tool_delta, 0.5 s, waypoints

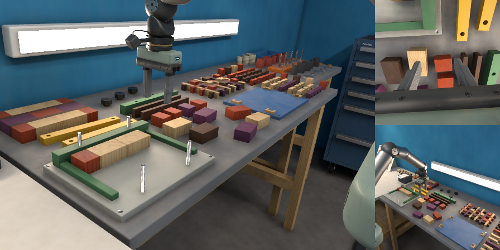R -60 253 800, 0 100 0, -81 0 58, 58. Base. Camera 351, 3 38 92, 100 -7 0

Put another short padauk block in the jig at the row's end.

R465513533500500499500
